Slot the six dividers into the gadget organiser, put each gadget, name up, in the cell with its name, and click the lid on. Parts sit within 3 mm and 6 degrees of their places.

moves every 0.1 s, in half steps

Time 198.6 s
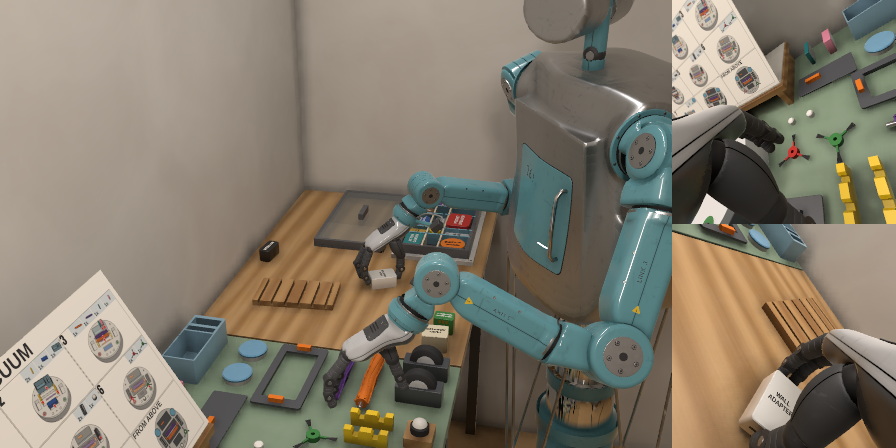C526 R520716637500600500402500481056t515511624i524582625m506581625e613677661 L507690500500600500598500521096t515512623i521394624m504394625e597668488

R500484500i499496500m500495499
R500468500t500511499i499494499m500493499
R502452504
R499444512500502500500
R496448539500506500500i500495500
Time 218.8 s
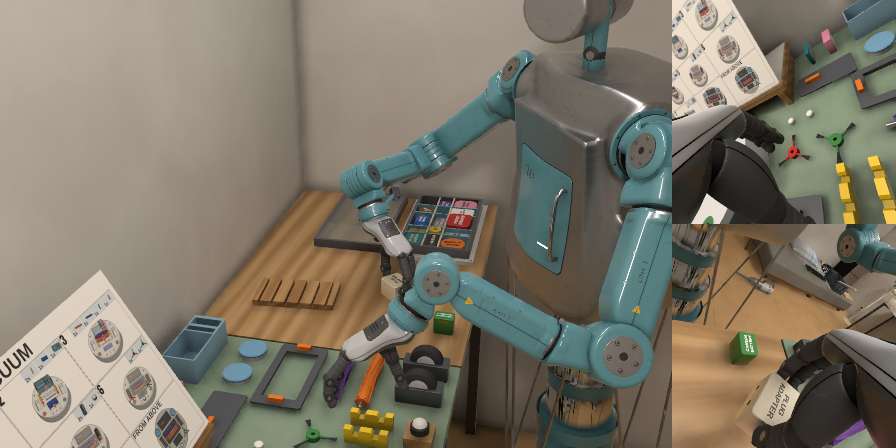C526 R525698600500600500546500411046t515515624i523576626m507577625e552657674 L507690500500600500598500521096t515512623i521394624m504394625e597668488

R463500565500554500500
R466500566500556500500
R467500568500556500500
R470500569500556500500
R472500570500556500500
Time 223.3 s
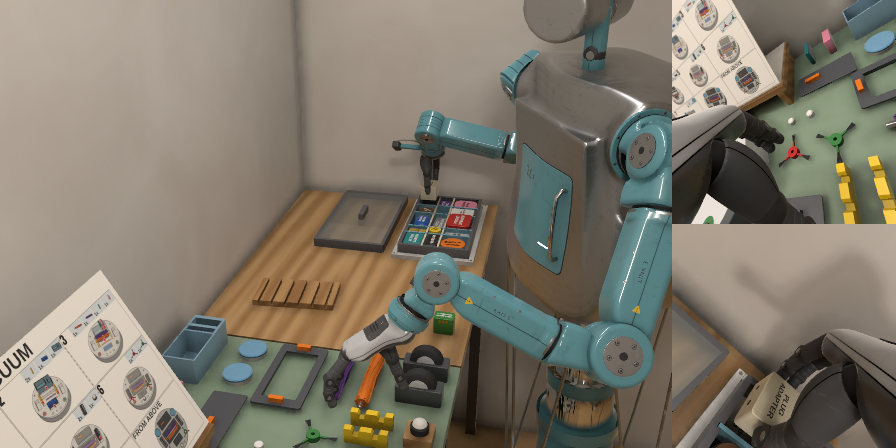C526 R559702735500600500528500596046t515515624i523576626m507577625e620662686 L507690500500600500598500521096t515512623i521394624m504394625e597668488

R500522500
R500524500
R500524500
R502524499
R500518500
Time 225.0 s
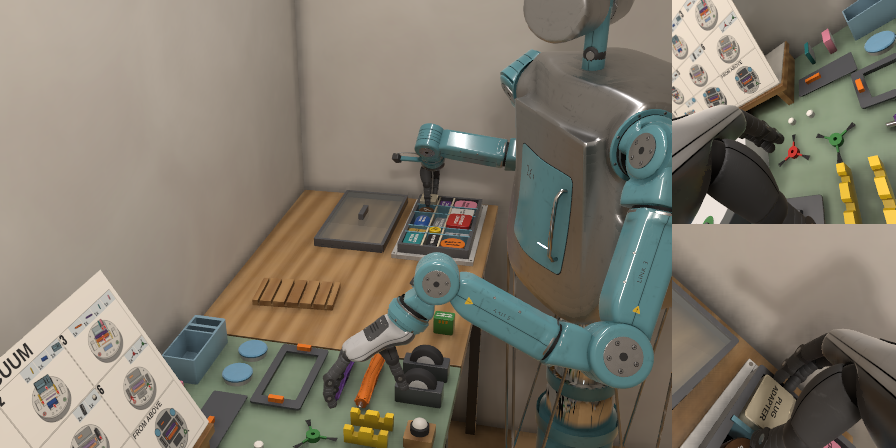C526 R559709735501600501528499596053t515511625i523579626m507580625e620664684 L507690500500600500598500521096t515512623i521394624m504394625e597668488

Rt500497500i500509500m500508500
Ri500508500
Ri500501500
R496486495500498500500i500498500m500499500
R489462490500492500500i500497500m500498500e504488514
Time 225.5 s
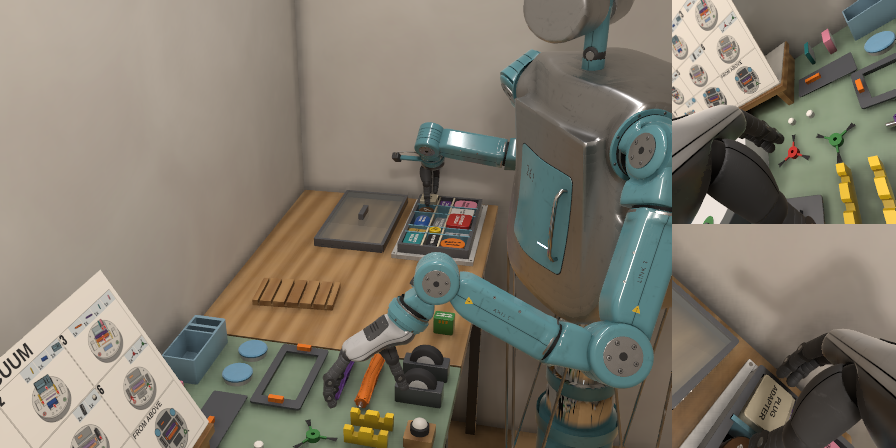C526 R558708734501600501527499596062t515509625i523586626m507586625e620663684 L507690500500600500598500521096t515512623i521394624m504394625e597668488

R476454480500482500500
R463466466500472500500
R452482456498466501500
R447492451498462501500
R446498450500460500500
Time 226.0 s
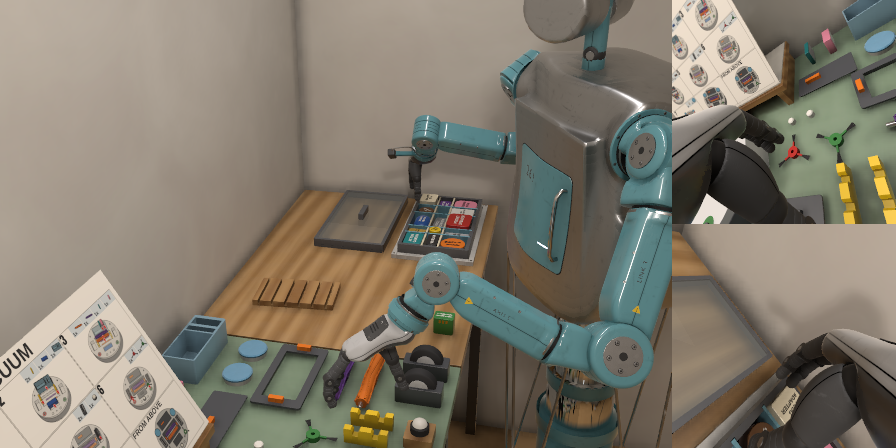C526 R548701726500600501503499600061t515509625i523585626m507585625e620661687 L507690500500600500598500521096t515512623i521394624m504394625e597668488

R448500449500462500500e492492512
R450500448498462501500e490492516
R452500447498462501500e489494514
R454502446498462501500
R453500444500462500500
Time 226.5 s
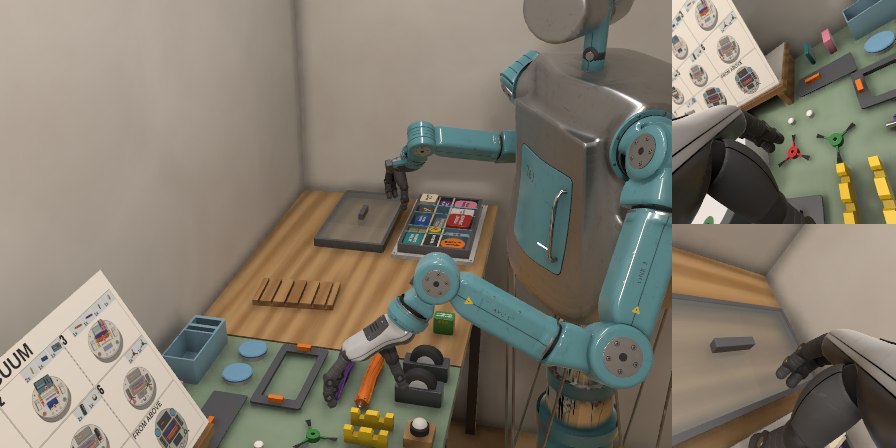C526 R534701710500600501465499594061t515509625i523585626m507585625e617660691 L507690500500600500598500521096t515512623i521394624m504394625e597668488

R455500444500462500500
R457500443498462501500
R460500441498462501500
R462500440498462501500
R465500437498462501500e478490514
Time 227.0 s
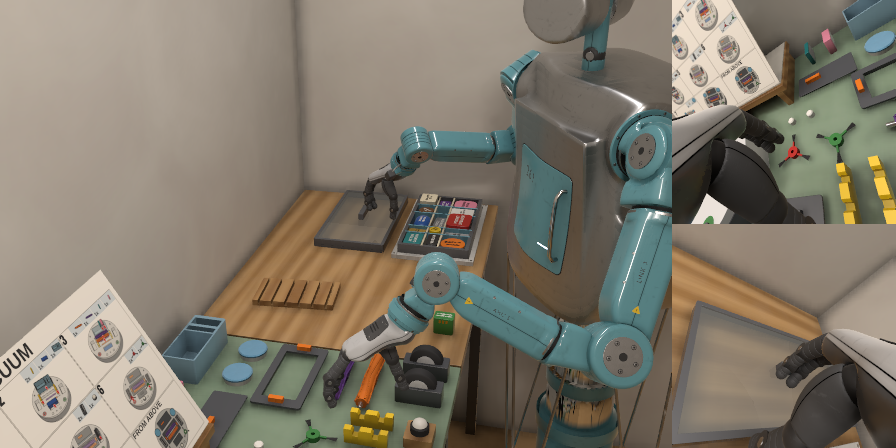C526 R523701695500600501435500576061t515509625i523585626m507585625e611659693 L507690500500600500598500521096t515512623i521394624m504394625e597668488

R468500435500462500500
R470500434500462500500
R474500433498462501500
R476498432498462501500
R480500432498462501500
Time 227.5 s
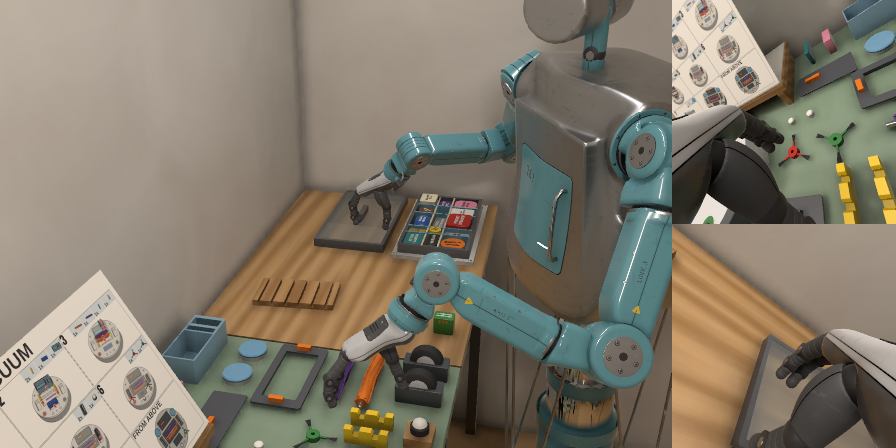C526 R516701677500600501413499549061t515509625i523585626m507585625e605658696 L507690500500600500598500521096t515512623i521394624m504394625e597668488

R484500430500462500500
R489500428500462500500
R494500428498462501500e475492509
R496500429498462501500
R501500429499462498500
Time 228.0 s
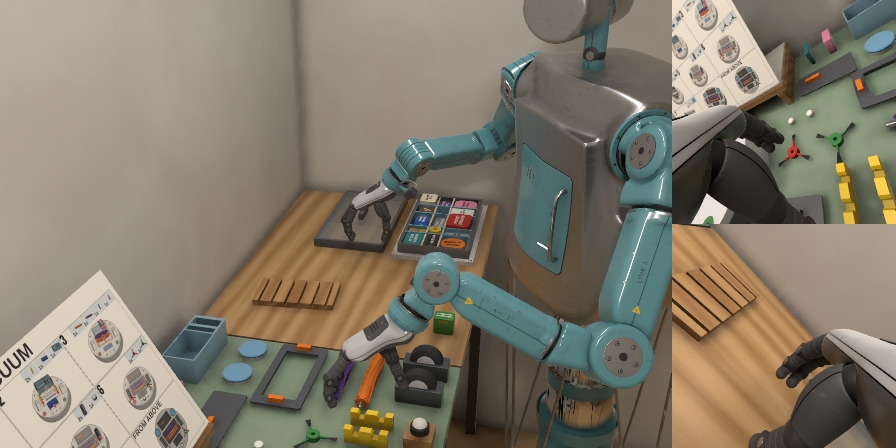C526 R514701660499600501402499519061t515509625i523585626m507585625e598657697 L507690500500600500598500521096t515512623i521394624m504394625e597668488

R505500428499462498500
R507498429498462501500
R512498429498462501500
R517500431498462501500
R520500432500462500500
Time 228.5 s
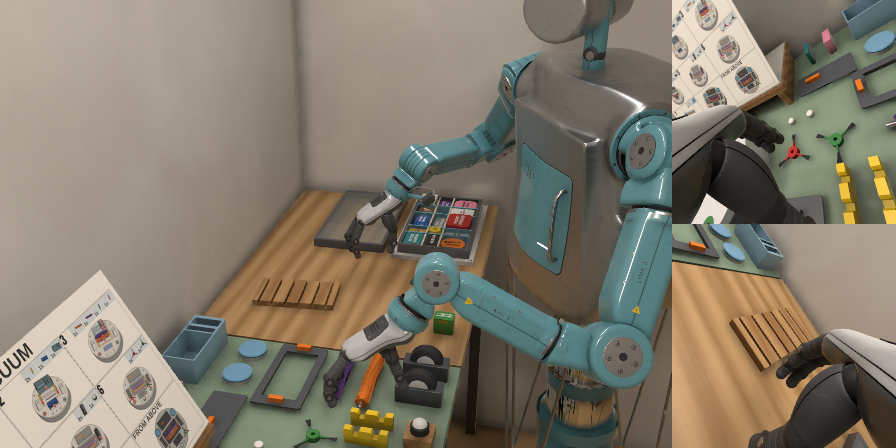C526 R517701639499600500402499481061t515509625i523585626m507585625e593657697 L507690500500600500598500521096t515512623i521394624m504394625e597668488

R521500431499462498500
R524500432499462498500
R529500434498462501500
R532500435498462501500
R535500436499462498500
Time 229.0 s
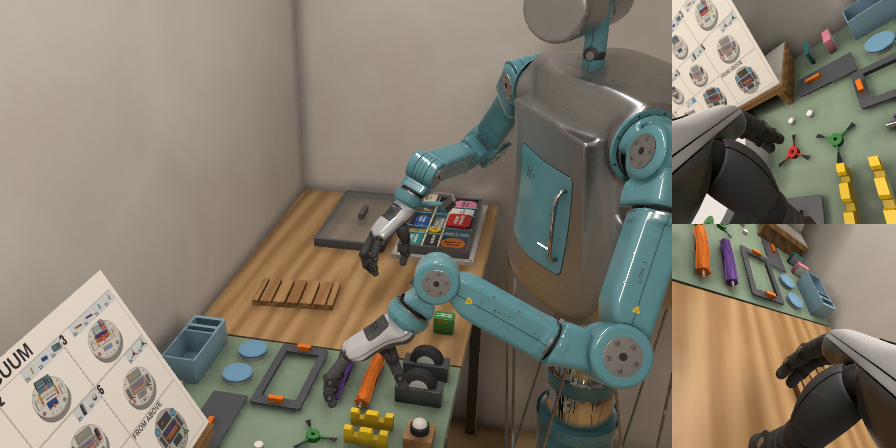C526 R523701623499600500413499451061t515509625i523585626m507585625e587659694 L507690500500600500598500521096t515512623i521394624m504394625e597668488

R536500438499462498500
R536500440500462500500
R539500441498462501500
R542500442499462498500
R544500443499462498500
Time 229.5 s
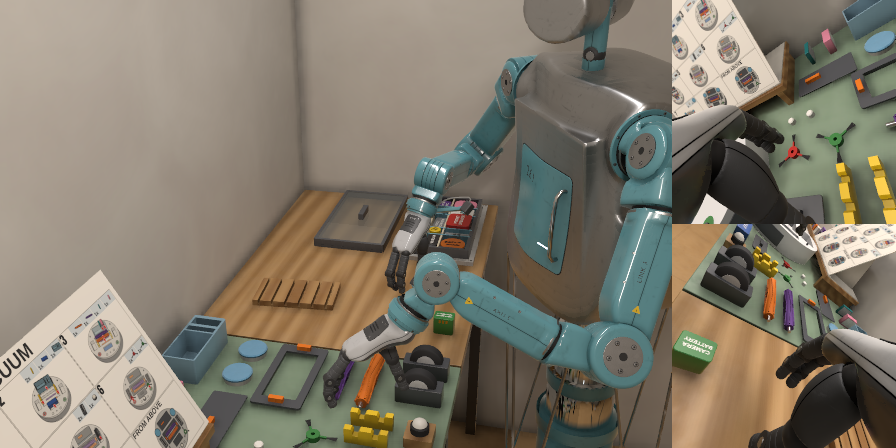C526 R534701606500600500437500422061t515509625i523585626m507585625e582662690 L507690500500600500598500521096t515512623i521394624m504394625e597668488

R544498443500462500500
R544500443500462500500
R545500444499462498500
R545502449499464498500
R537508457500474500500
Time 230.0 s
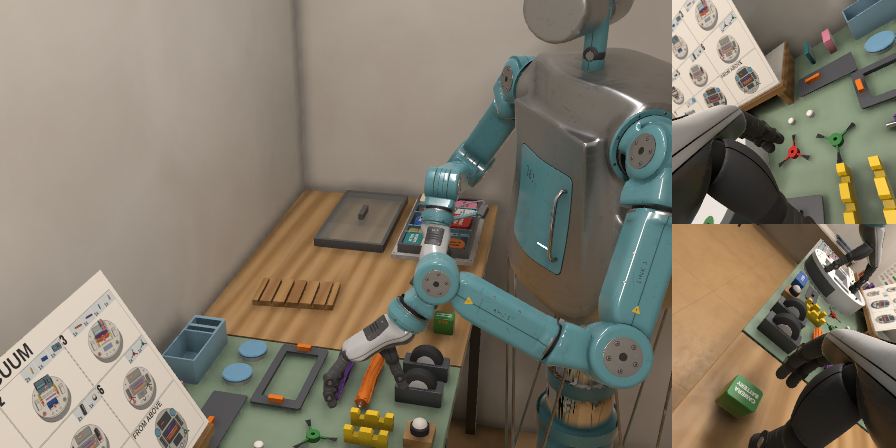C526 R546702591500600500467500406061t515509625i523585626m507585625e576666682 L507690500500600500598500521096t515512623i521394624m504394625e597668488

R529518467500486500500
R517518479
R509510491
R502502499
hold
hold
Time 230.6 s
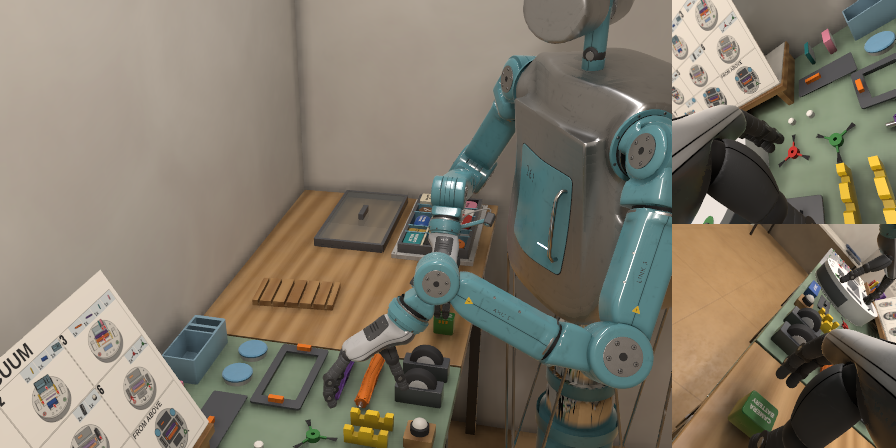C526 R549704588500600500470500405061t515509625i523585626m507585625e577669678 L507690500500600500598500521096t515512623i521394624m504394625e597668488

R500512500t500504500i500496500m500495500
R500524500
R500532500t500504500i500496500m500495500
R500532500t500504500i500495500m500495500
R500528500t500504500i500495500m500495500
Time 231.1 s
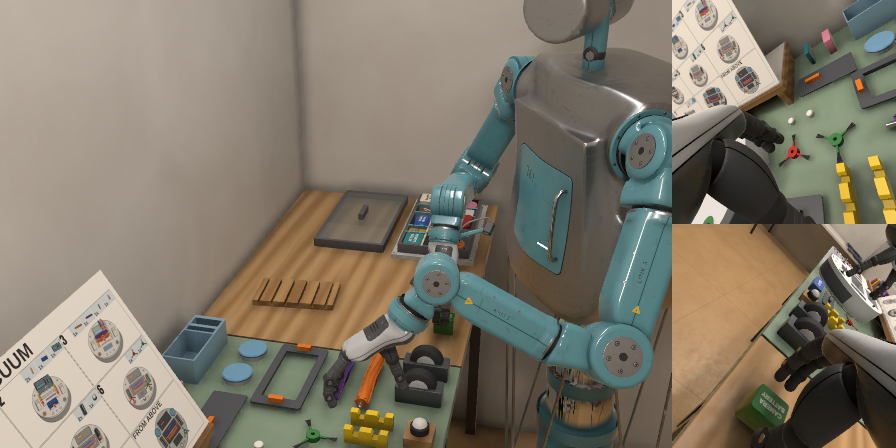C526 R549710588500600500470500405051t515513625i523580626m507579625e578669679 L507690500500600500598500521096t515512623i521394624m504394625e597668488

R500522500t500504500i500495500m500495500
R500512500t500504500i500494500m500495500
Rt500504500i500494500m500495500
Rt500504500i500494500m500495500
R500500500t500505500i500494500m500495500
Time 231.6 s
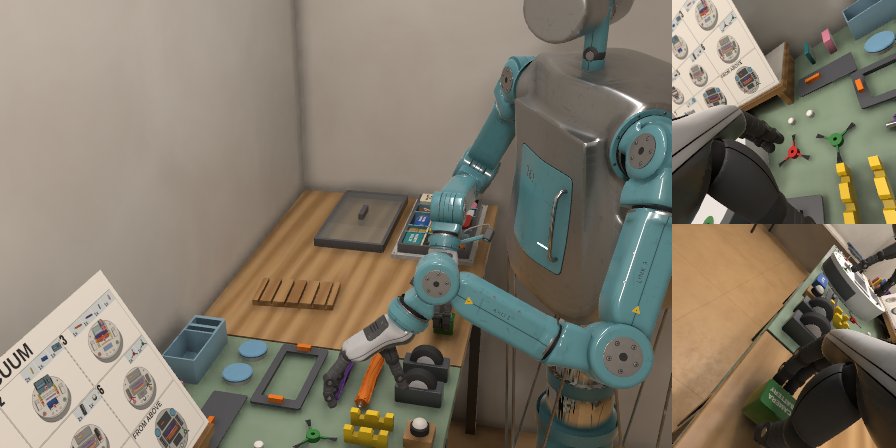C526 R549713588500600500470500405036t515519625i523571626m507571625e579669679 L507690500500600500598500521096t515512623i521394624m504394625e597668488

Rt500505500i500494500m500495500
Rt500505500i500494500m500495500
Rt500505500i500494500m500495500
Rt500501500i500498500m500495500
Rt500504499i500497499m500499499
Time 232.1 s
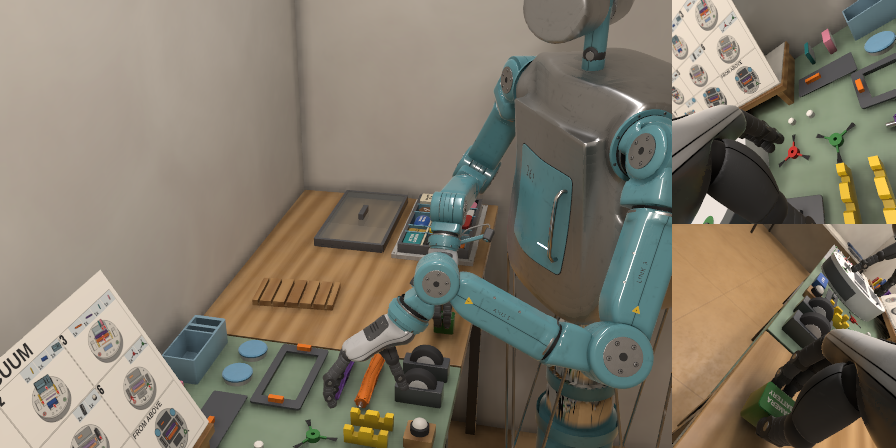C526 R549713588500600500470500405026t515523625i524564626m507565626e579669678 L507690500500600500598500521096t515512623i521394624m504394625e597668488

Rt500509498i500496498m500498498
Rt501513497i499495498m499497498
R500498500m499495498
R500484500i499494498
R500466500
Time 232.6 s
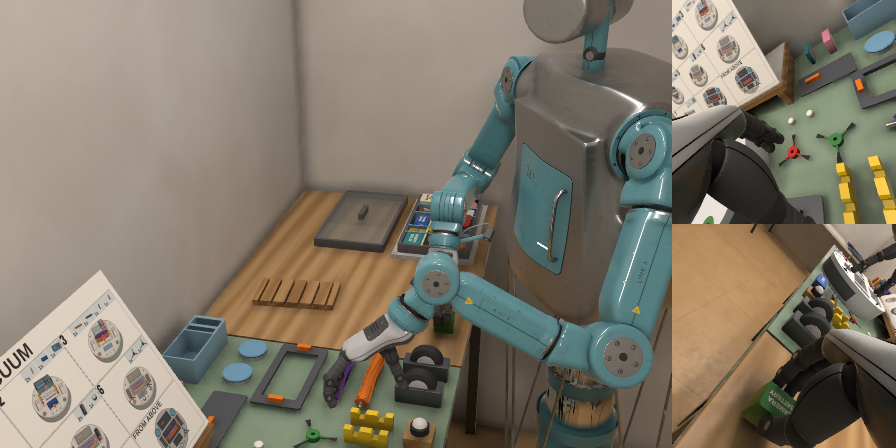C526 R550712588500600500470500405024t515525624i523564625m506565625e579669679 L507690500500600500598500521096t515512623i521394624m504394625e597668488

R497448503498504501500
R490442511500508500500
R471450533500520500500
R452462555499532498500
R444478569499538498500
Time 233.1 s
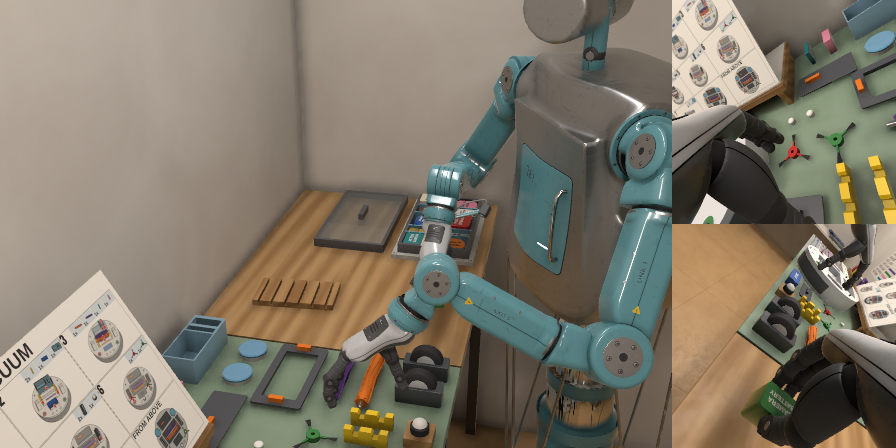C526 R544699594500600499457500410024t515525624i524564625m506565625e577666683 L507690500500600500598500521096t515512623i521394624m504394625e597668488

R439492574500538500500
R440498576501538502500
R441500577500538500500
R444500580502538499500
R448500583502538499500
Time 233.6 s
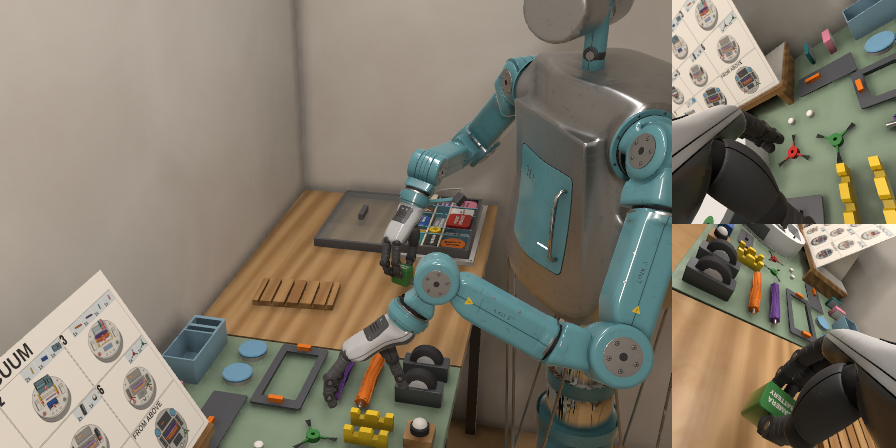C526 R528698614501600499429500430024t515525624i524564625m506565625e581657695 L507690500500600500598500521096t515512623i521394624m504394625e597668488

R453500585501538502500
R459502589501540502500
R464502591501540502500
R470500593500538500500
R479500595502538499500
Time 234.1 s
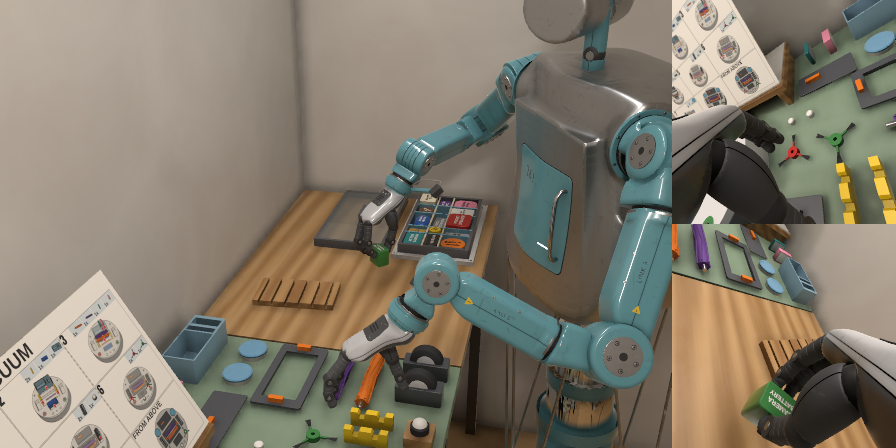C526 R518698638500600499409500459024t515525624i524564625m506565625e588648704 L507690500500600500598500521096t515512623i521394624m504394625e597668488

R486500596502538499500e540472521
R495500596502538499500
R504500597500538500500
R515500596501538502500
R525502594503540501500
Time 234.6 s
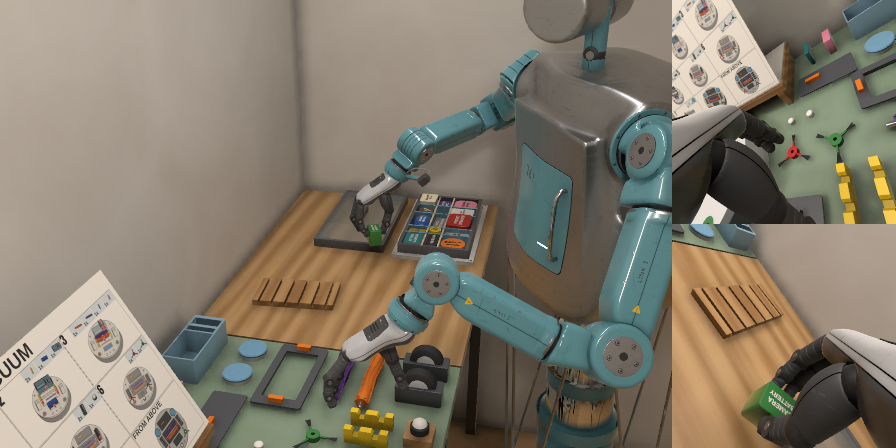C526 R517698661500600499401500490024t515525624i524564625m506565625e601641708 L507690500500600500598500521096t515512623i521394624m504394625e597668488

R534502590502540499500
R542500588502538499500
R550500587502534499500
R558500584502528499500
R565502580502518499500e584486473
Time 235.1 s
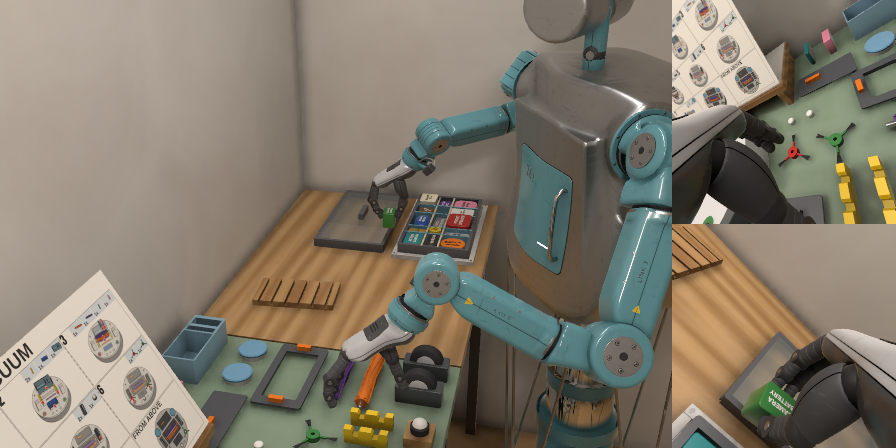C526 R529698687500600499403500525024t515525624i524564625m506565625e622640704 L507690500500600500598500521096t515512623i521394624m504394625e597668488

R573502579e591492459
R579500578e590498446
R585500576e583500441
R585500571e571502439
R584502565e559504441
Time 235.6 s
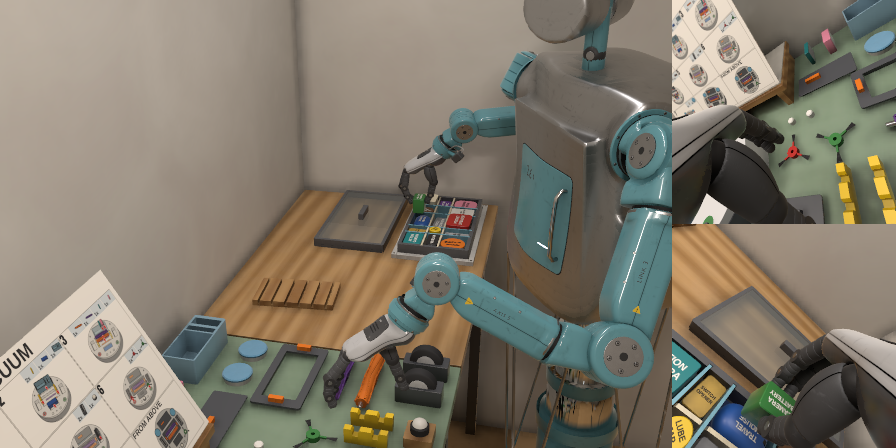C526 R550698707500600500404500528024t515525624i524564625m506565625e644639690 L507690500500600500598500521096t515512623i521394624m504394625e597668488

R575502554e542508448
R562504544e528516455
R545512532e516522462
R532518523e504526470
R517514512e499518483
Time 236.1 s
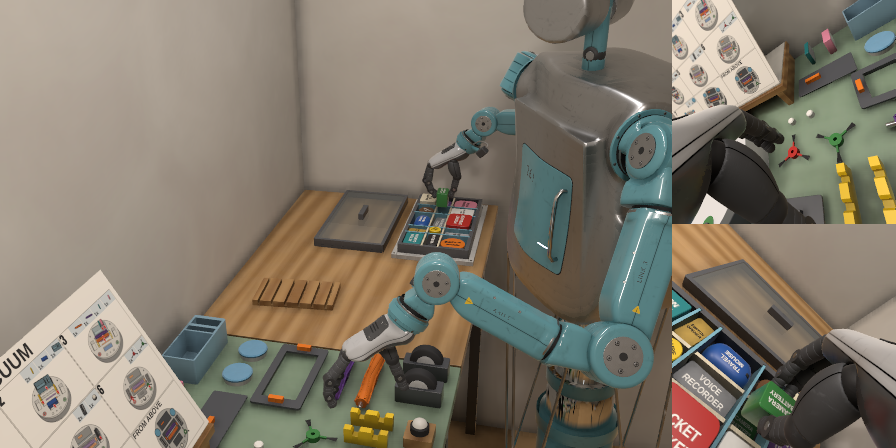C526 R564700718500600500404500528024t515525624i524564625m506565625e651643679 L507690500500600500598500521096t515512623i521394624m504394625e597668488

Re499508494
hold
hold
R497508499504504498500e496514491
R496518500505506498500e490528483
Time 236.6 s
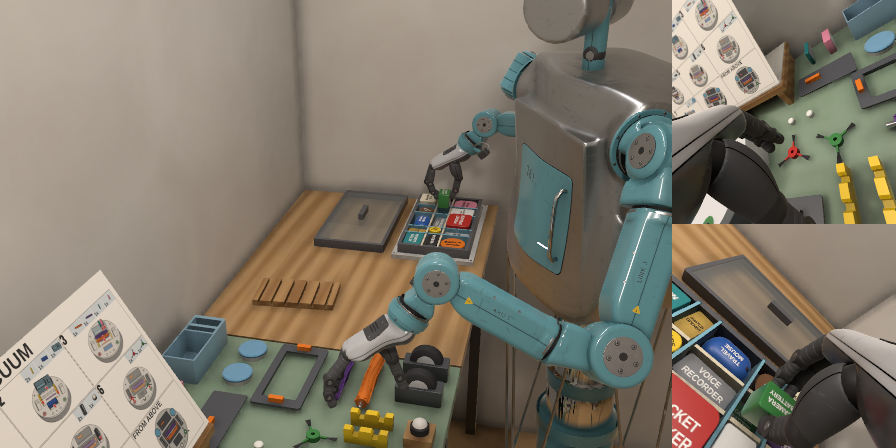C526 R566702719500600501404500529024t515525624i524564625m506565625e650645677 L507690500500600500598500521096t515512623i521394624m504394625e597668488

R496524500
R497524499
R500522500
R500520500
R500516500
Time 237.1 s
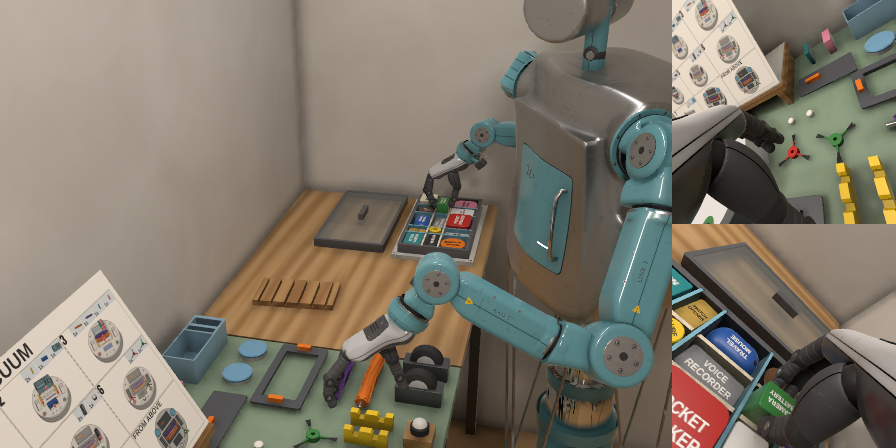C526 R565708719501600502405500531024t515525624i524564625m506565625e648650675 L507690500500600500598500521096t515512623i521394624m504394625e597668488

R500512500
R500508500
hold
hold
Rt501509498i499495499m500496499
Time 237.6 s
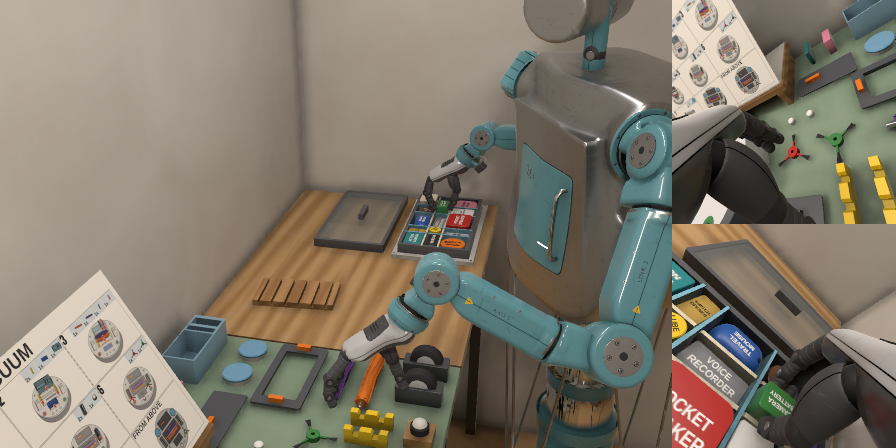C526 R565709719501600502405500531024t515525624i524563625m506565625e648650675 L507690500500600500598500521096t515512623i521394624m504394625e597668488

Rt500503500i500498500m500499500
Rt500499500i500501500m500501500
Rt500499500i500502500m500501500
Rt500499500i500503500m500502500
Rt500498500i500503500m500503500
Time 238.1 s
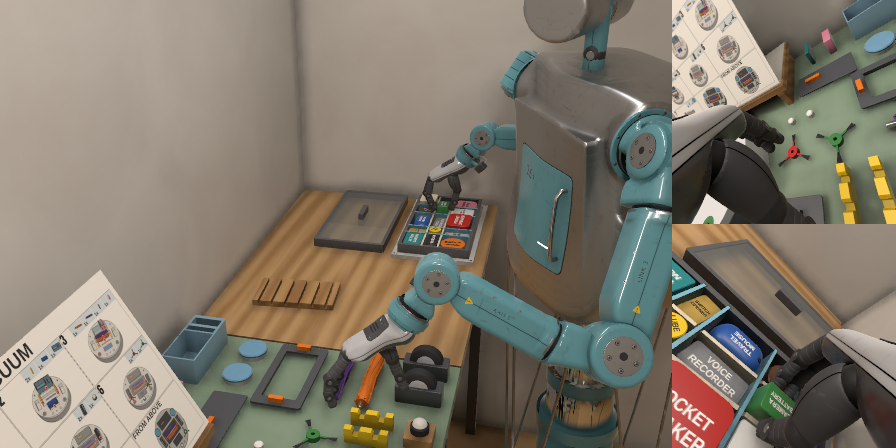C526 R565709718501600502405500531028t515522625i524565625m506566625e648650675 L507690500500600500598500521096t515512623i521394624m504394625e597668488

Rt500495500i500508500m500507500
Rt501496500i500510501
Rt501500500
Ri500503500
R498496501i500499500
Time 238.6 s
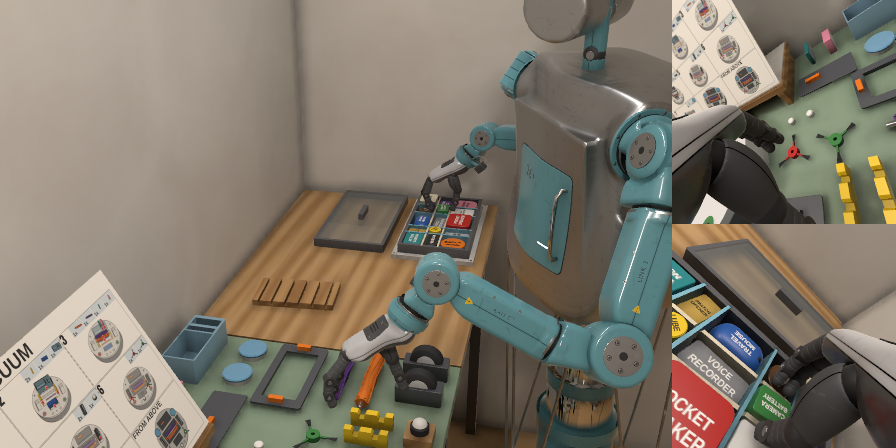C526 R565710719501600502405500531039t515520625i524574626m506573625e648650675 L507690500500600500598500521096t515512623i521394624m504394625e597668488

R498482501
R500466500
R502454499
R500452500e504494500
R500468500e500504496
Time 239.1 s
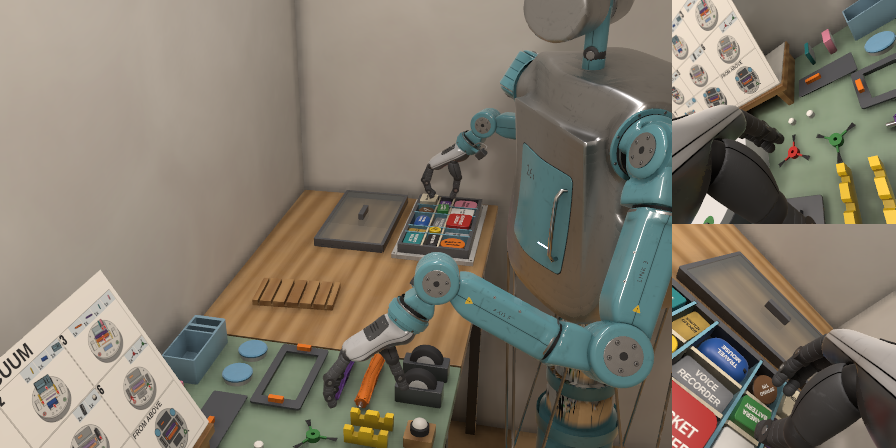C526 R565700719501600502405500531037t515520625i524573626m506573625e649648676 L507690500500600500598500521096t515512623i521394624m504394625e597668488

Re499504498
R500500500
hold
Ri500501500
Rt515507500i501510500m500505501
Rt540525493i502535496m500522503
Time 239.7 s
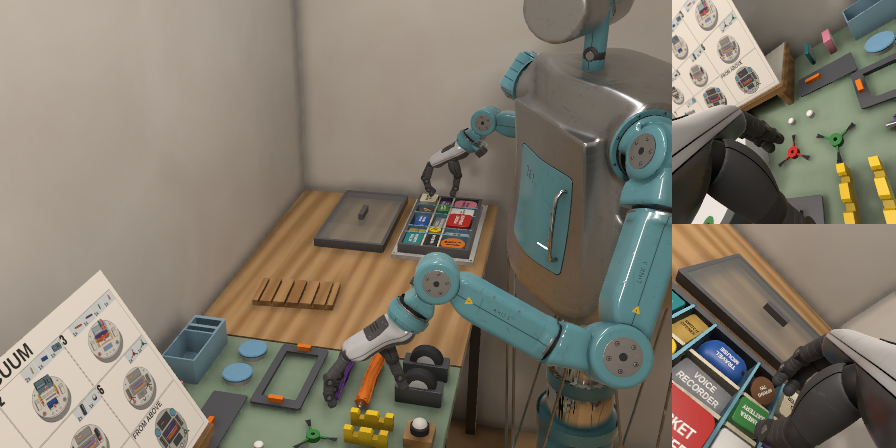C526 R565699719501600502405500531038t519522625i524575626m506574625e649648676 L507690500500600500598500521096t515512623i521394624m504394625e597668488

Rt550546477i503557482m500556495
Rt536560461i502553475m498569479
Rt502562455i501534477m498552475
Rt488540470i500515486
Rt488519486i500504496m499504496
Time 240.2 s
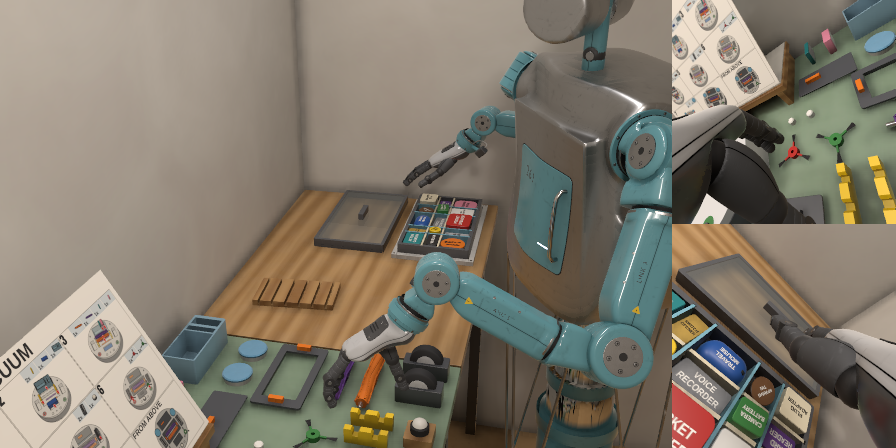C526 R565699719501600502405500531032t564598577i527641600m505649606e649648676 L507690500500600500598500521096t515512623i521394624m504394625e597668488

Rt496502500i496490510m500491508
Rt497487509i490460526m499452521
Rt489472513i491428527m500410502
Rt477460508i496422513m502412467
Rt467455496i499448501m503445453
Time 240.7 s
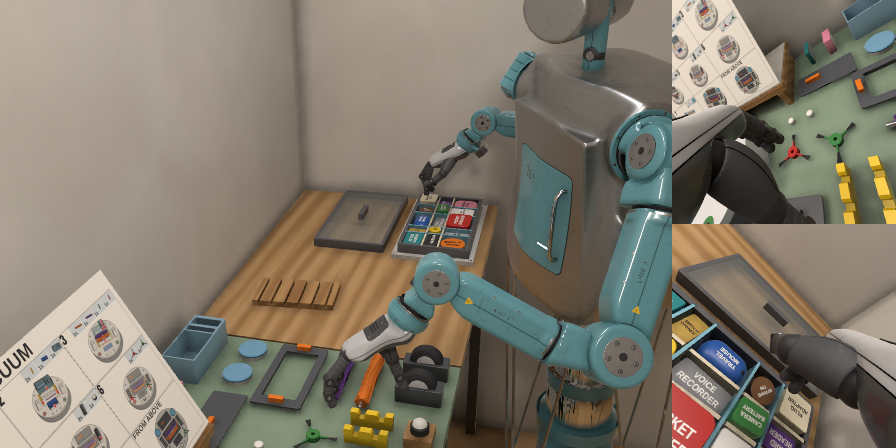C526 R565699719501600502405500531000t547577588i517575629m504561610e649648676 L507690500500600500598500521096t515512623i521394624m504394625e597668488

hold
Rt487484496i500495499
Rt495496497i500498499m500499494
R496502502t497497498i501496499m500500495
R478510510
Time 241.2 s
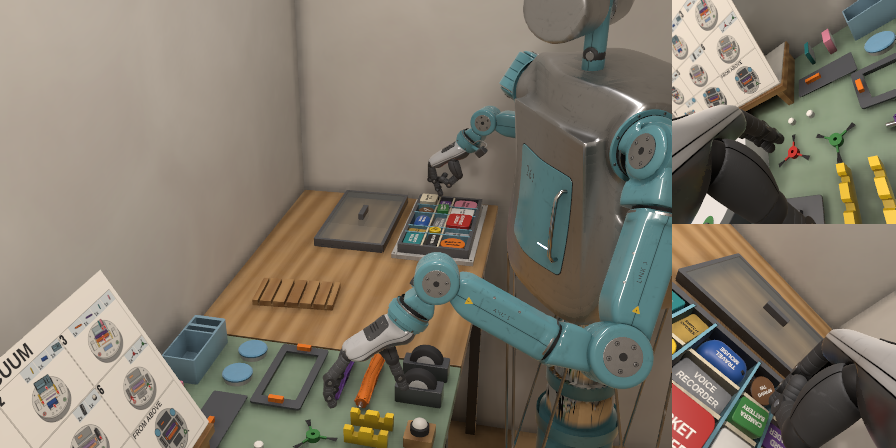C526 R565700719501600502405500531000t522546581i517551625m506543576e649648676 L507690500500600500598500521096t515512623i521394624m504394625e597668488

R460520518498500501500
R456524520496500502500
R464526516496500502500
R478526510
R491528504
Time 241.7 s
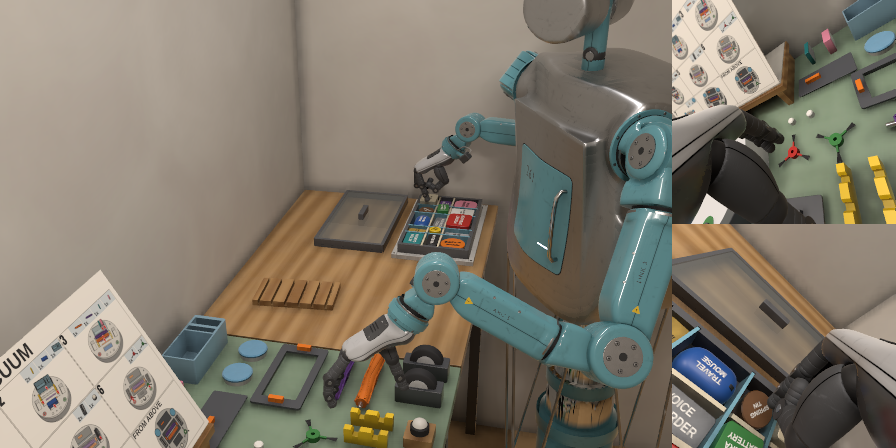C526 R556706723500600500405501531000t521544580i518548625m506543574e641653681 L507690500500600500598500521096t515512623i521394624m504394625e597668488

R498528501
R500526500
R500520500
R500512500
R500506500
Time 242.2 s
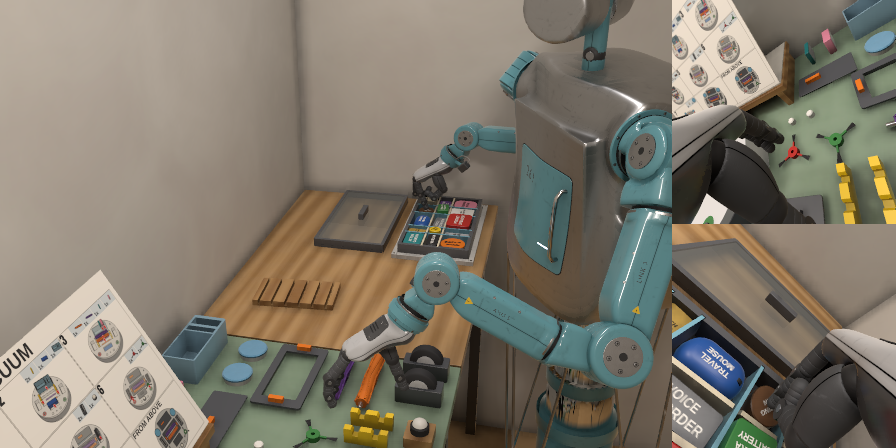C526 R555711723500600500405500531000t521544580i518547624m506543574e639655680 L507690500500600500598500521096t515512623i521394624m504394625e597668488

R502506499
R501506497i499501500
R502506495
R501506493
R501506493i500499500
R502500495i499500500
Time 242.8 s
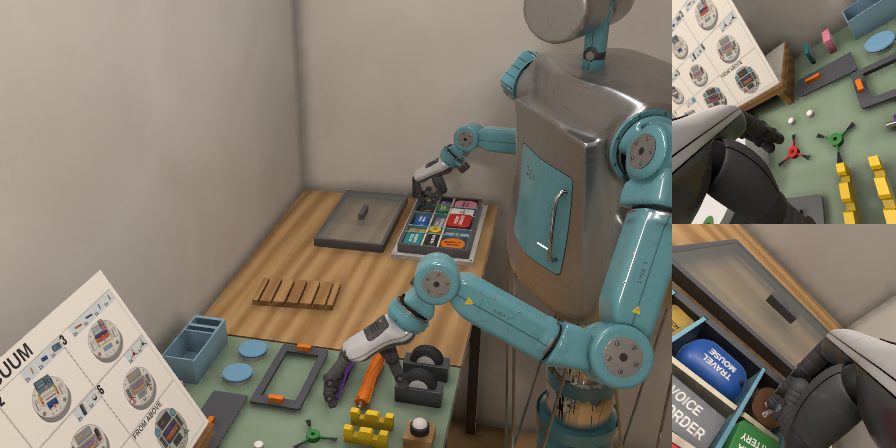C526 R555711722500600501405500531000t521544580i517547624m506543574e639655680 L507690500500600500598500521096t515512623i521394624m504394625e597668488

R500494496i500499500
R501478497i499502501
R500462500i500502501
R500450500
R500448500
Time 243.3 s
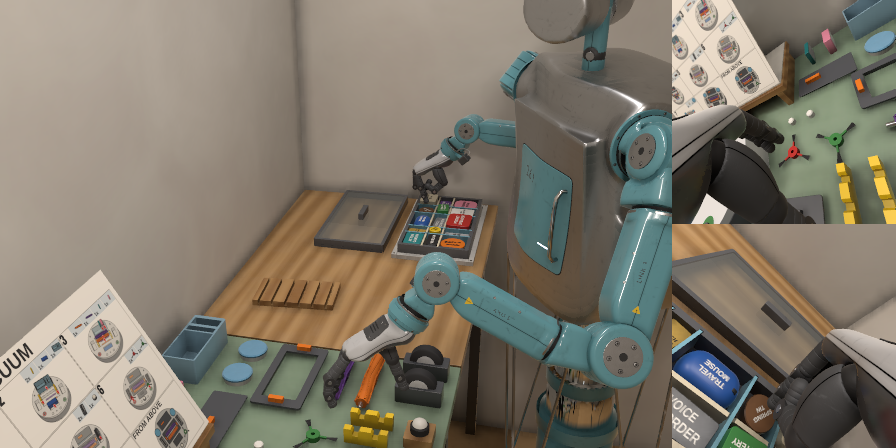C526 R555706722500600500405500531000t521544580i517547624m506543574e641652681 L507690500500600500598500521096t515512623i521394624m504394625e597668488

R500464500
hold
R500498500
hold
R501504502
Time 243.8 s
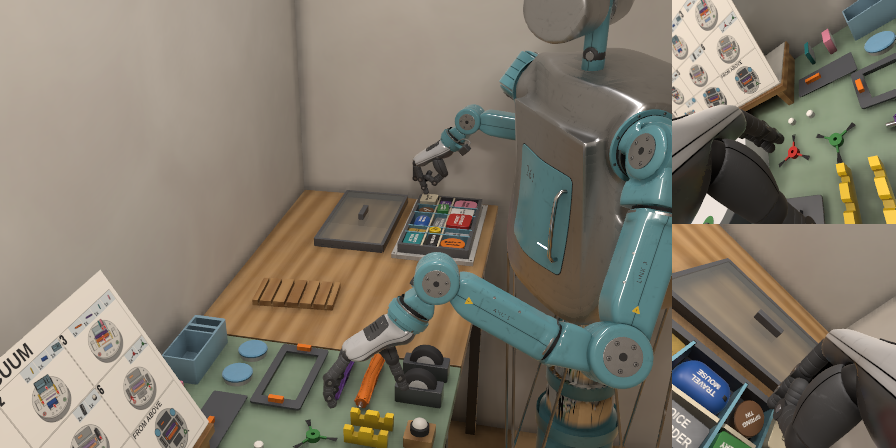C526 R555700722500600500405500531000t521544580i518548625m506543574e642651682 L507690500500600500598500521096t515512623i521394624m504394625e597668488

R503520507
R503536512
R502542510
R502536504
R500530500
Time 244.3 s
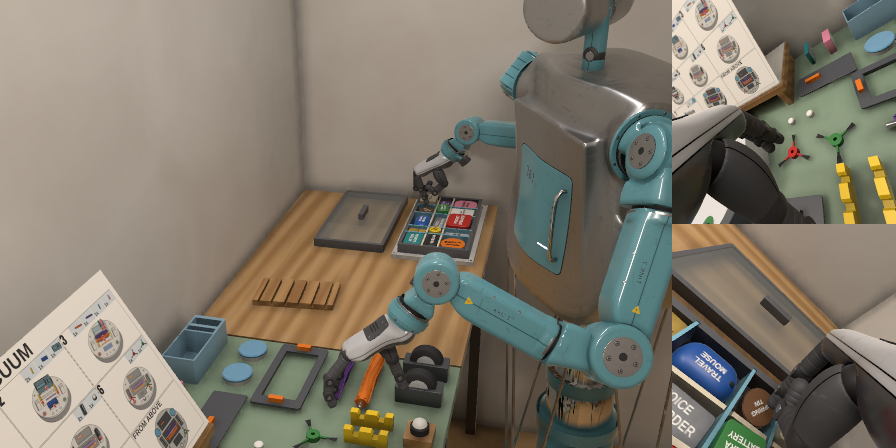C526 R556708723500600500405500531000t521544580i518548625m506543574e640653682 L507690500500600500598500521096t515512623i521394624m504394625e597668488

R500526500
R500524500
R500522500
hold
R504516498i499502501
R502514495i499503501
